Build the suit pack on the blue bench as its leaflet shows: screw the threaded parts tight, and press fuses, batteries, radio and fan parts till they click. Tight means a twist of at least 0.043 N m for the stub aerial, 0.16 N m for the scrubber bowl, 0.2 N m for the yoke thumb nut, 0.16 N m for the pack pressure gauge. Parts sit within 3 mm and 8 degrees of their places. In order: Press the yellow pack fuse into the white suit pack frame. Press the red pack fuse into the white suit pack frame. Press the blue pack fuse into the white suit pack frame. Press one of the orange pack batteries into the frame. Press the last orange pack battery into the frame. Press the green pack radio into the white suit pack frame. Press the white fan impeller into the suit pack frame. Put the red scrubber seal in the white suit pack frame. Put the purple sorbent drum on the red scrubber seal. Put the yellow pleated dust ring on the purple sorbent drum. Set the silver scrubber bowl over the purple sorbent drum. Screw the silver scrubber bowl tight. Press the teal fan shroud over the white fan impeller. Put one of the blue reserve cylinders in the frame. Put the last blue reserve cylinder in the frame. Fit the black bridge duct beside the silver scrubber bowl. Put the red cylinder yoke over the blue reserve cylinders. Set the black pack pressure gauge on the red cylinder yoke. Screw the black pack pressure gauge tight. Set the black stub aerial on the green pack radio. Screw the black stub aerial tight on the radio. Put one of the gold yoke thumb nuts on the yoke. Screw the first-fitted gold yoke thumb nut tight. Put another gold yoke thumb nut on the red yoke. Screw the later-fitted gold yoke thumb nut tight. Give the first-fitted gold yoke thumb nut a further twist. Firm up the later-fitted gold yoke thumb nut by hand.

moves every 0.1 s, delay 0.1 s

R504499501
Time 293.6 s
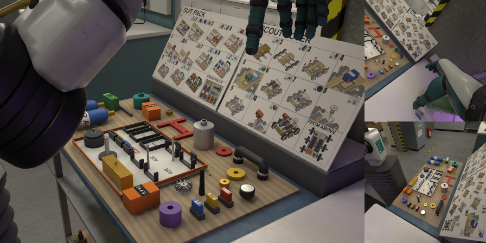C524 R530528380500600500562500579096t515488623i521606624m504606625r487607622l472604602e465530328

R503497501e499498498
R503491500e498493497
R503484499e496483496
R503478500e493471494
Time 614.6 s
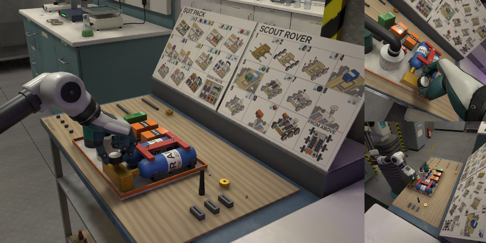C524 R458618457500600500591500541027t513526624i525568626m506569625r490542556l478541551e372589403

R500498500
Rt508529490m499488495r500501500
R500498500499503500500
R500498500499518500500
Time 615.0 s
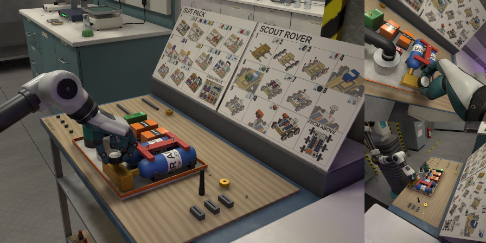C524 R458618457500600500593500537027t513526624i525567626m506568625r490543556l478541551e371589405

R500498500500531500500
R499497501500524499500
hold
Rt511529490
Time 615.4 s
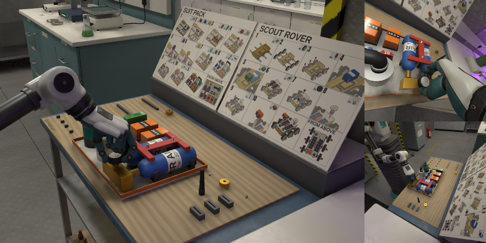C524 R458618457500600500600500508027t510526624i525567626m506569625r490543556l478541551e369590412

R500497499
R500497499499504500500
R500498499499518500500
R500498500500531500500t512529490i496486495
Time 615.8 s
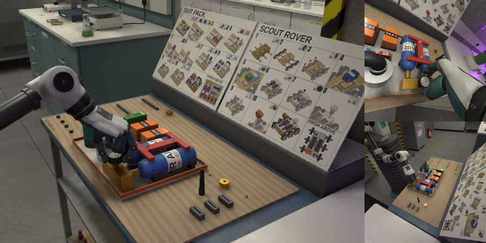C524 R458618457500600500600500506027t511526624i525567626m506569625r490543556l478541551e369590413

R499497500500525500500
hold
R499497499499503500500t517529490
R499497498
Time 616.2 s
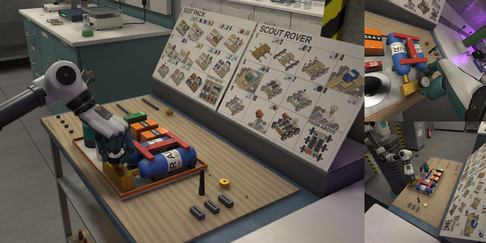C524 R459618457500600500597500477027t508526624i525566625m506569625r490543556l478541551e368590421

Rt514523494i497490497m500490497
Rt505508499i499496499m500497499
Rt500499500i500501500m500501500
Rt500497500i500503500m500503500
Rt500496500i500505500m500505500
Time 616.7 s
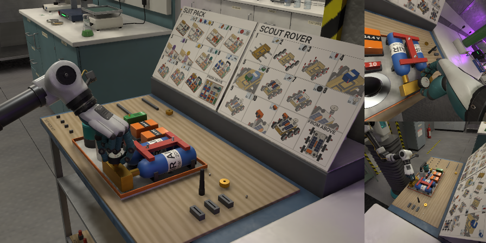C524 R459617457500600500597500477030t508524624i525568625m506570625r490543556l478541551e369590421

Rt504492500i499508500m500507501r500499502l500500503
R498499501t506494500i499506500m500503500r500498506l500499503
Rt506497500r500499504l501498506
Rt503501500l501499503
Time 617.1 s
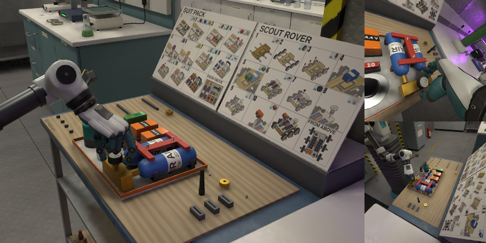C524 R459617457500600500597500476043t511517624i524575625m506576625r490542559l478541553e369590421

R499496500t502502500r500500502l500500503
R499491500l500500502
R499484500r500500502
R499479498500501500500r500500502
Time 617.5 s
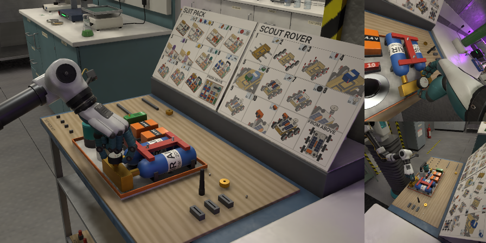C524 R459616457500600500597500476042t515518624i524575625m506575625r490541562l478540557e369589421

R499478485500507500500r500500502l501500501
R500481470500514500500r500500502
R501488460500518500500
R501495456500519500500r500499501l500499501
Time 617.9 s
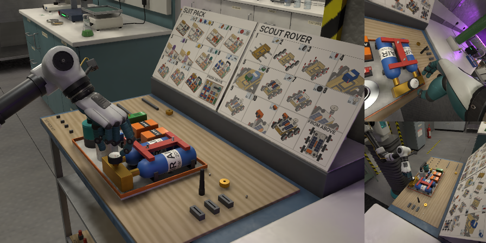C524 R459608450500600500594500466042t515518624i524575625m506575625r490541565l479540559e372588418

R501498455500520500500
R501498455499520500500r500499501
R501498459499517500500
R501498466500515500500
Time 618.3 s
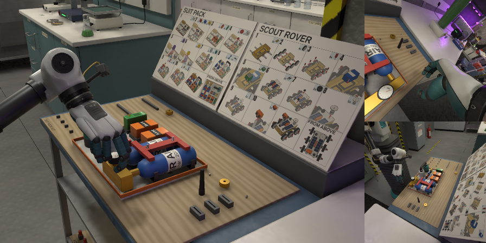C524 R460607429500600500578500438042t515518624i524575625m506575625r490540566l478539560e377586402

R500498480500509500500
R499498493
hold
hold
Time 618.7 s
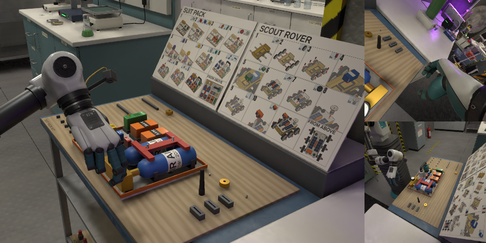C524 R461607421500600500571500430042t515518624i524575625m506575625r490540566l478539560e378585397

hold
hold
B502500503
B509500511
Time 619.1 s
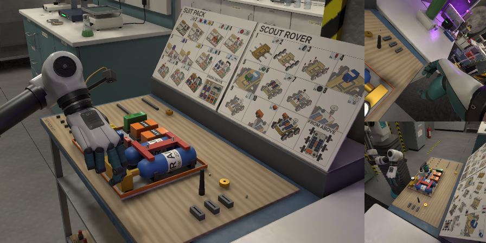C524 R461607421500600500571500430042t515518624i524575625m506575625r490540566l478539560e378585397

B518500522
B528501534
B536501544
B541501550
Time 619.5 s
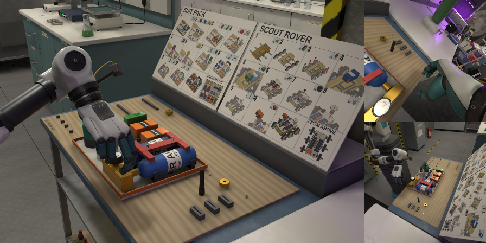C524 R466607435500600500575500434042t515518624i524575625m506575625r490540566l478539560e386585407

B544501554
B545502555
B543502553
B539502548
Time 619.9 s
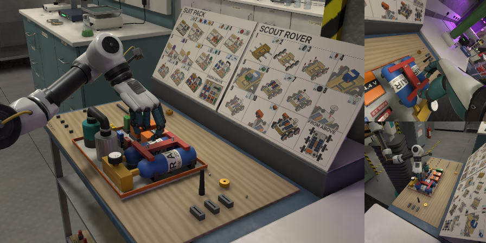C524 R479607480500600500586500449042t515518624i524575625m506575625r490540566l478539560e406585441

B532501540
B525500530
B515500518
hold
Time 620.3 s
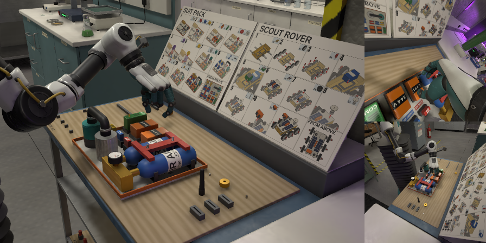C524 R483607509500600500591500458042t515518624i524575625m506575625r490540566l478539560e413585457

hold
B500500500
B495499500
B482496499
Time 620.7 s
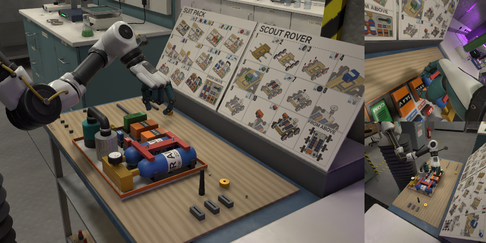C524 R482607508500600500591500459042t515518624i524575625m506575625r490540566l478539560e413585457

B468493498
B459491498
B459491498
B466492498
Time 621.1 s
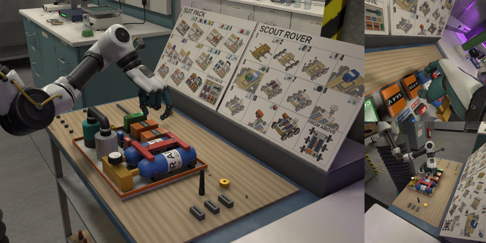C524 R479607495500600500591500458042t515518624i524575625m506575625r490540566l478539560e410585440

B481496499
hold
hold
hold
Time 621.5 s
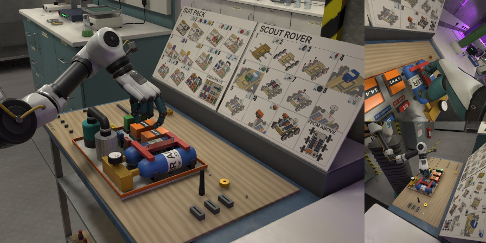C524 R477607486500600501591500458042t515518624i524575625m506575625r490540566l478539560e407585438

hold
hold
hold
hold
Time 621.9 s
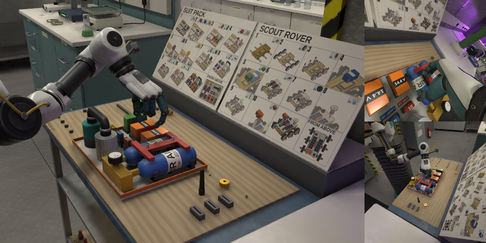C524 R477607488500600500591500458042t515518624i524575625m506575625r490540566l478539560e408585437

hold
hold
R502499498500501500500t500501500i500499500
R513499482500507500500t500505500i500495500m500496500
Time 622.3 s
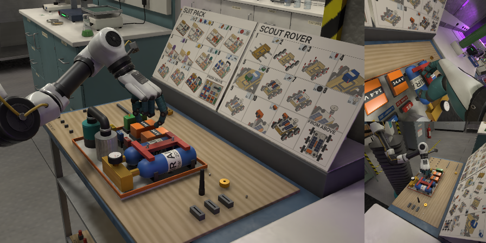C524 R477607488500600500591500458042t515518624i524575625m506575625r490540566l478539560e408585437

R525499464500513500500
R532499455500515500500t500505500i500495500m500496500
R533499455500516500500t500504500i500496500m500496500
R532499456500516500500t501510498i499495499m500496499r500500499l501501499
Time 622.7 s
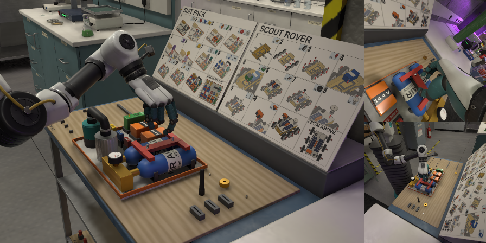C524 R487608475500600500583500445033t515523624i524570625m506571625r490540566l478539560e416578428

R532499456500516500500t500502500i500499500m501498500r500501500l501500500
R532499457500516499500t501511498i499495499m500495499r500500499l500500499
R531499457499516499500t499497501i500501501m500500501r500500501l500500501
R527504463499514500500
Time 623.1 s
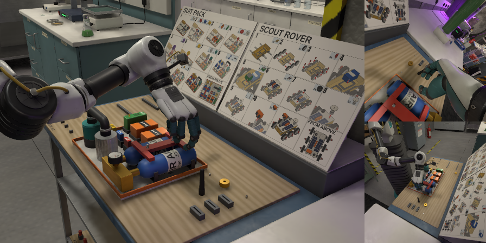C524 R501608457500600500568500426022t516530624i524566625m506567625r490540566l479539559e426568418

R521508470500512500500
R511508484t500497500i500501500
R503504495500502499500
Rl500500499
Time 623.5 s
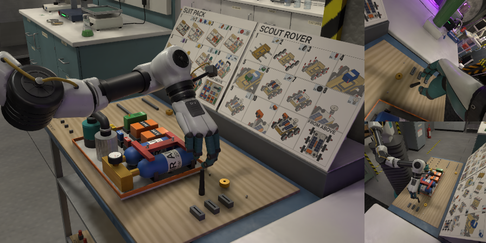C524 R511612444499600500555501416026t515526624i524568626m506568625r490540567l479539560e429564419

hold
hold
hold
R498507501
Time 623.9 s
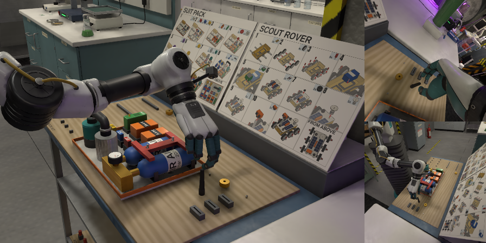C524 R511612444500600500554500416027t515526624i524568626m506568625r490540567l478539559e429565420

R498515501499500500500
R498520501
R498521501
R498522500
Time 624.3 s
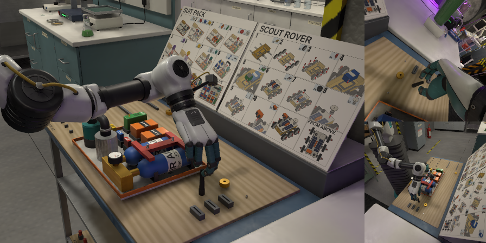C524 R511618444500600500554500416027t515526624i524568626m506568625r490540567l478539559e427567423

R499520500
R499514500
R498509501
hold
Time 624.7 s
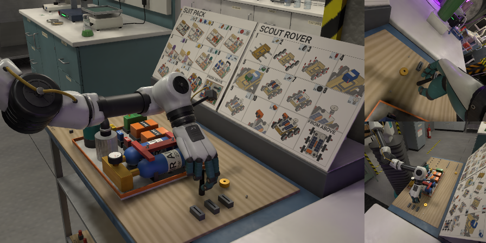C524 R511627444500600499554500416027t515526624i524568626m506568625r490540567l478539559e425570427

hold
R499498499
hold
Rt500504500i500494500m500495500
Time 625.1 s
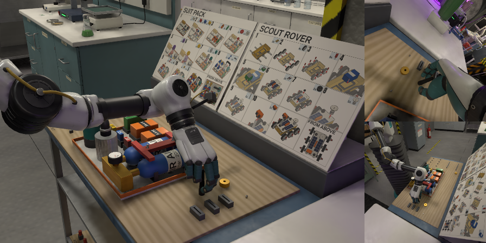C524 R511628444500600499554500416027t515526624i524568626m506568625r490540567l478539559e425571428

hold
Rt500504500i500494500m500495500
Rt500504500i500494500m500495500
Ri500494500m500495500
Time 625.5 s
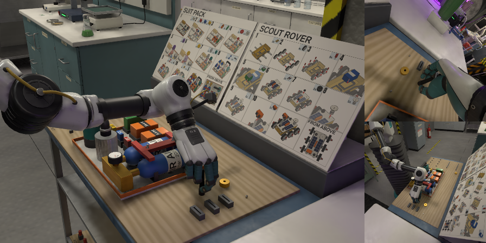C524 R511628444500600499554500416018t515530624i524562626m506563625r490540567l478539559e425571428

Rt500503501i500494500m500495500
Rt500504500i500494499m500495499
Rt500505500i500494500m500495500
Rt500506500m500495500
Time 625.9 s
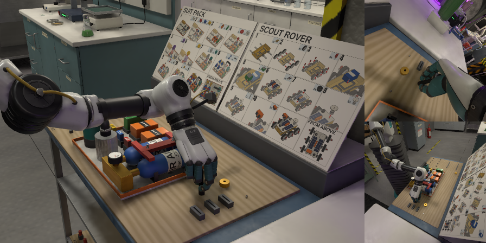C524 R511628444500600499554500416008t515533625i524555626m506557625r490540567l478539559e425571428

Rt500502499i499498499m500500499
Rt500508498i499496498m500498498r500500498
Rt501513495i498494497m500495497r500500497l501500497
Rt502516495i498493497m500493497r500500497
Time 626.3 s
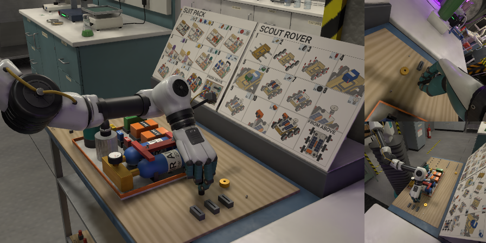C524 R511628444500600499554500416005t515534625i524553626m506556625r490540566l478539559e425571428

R498494500t502514495r500500497
R498490500t502514495i498492497m499492496r500500497l501500498
R499482500r500500497l501501498
R499476501m499491496r500500497l500500498
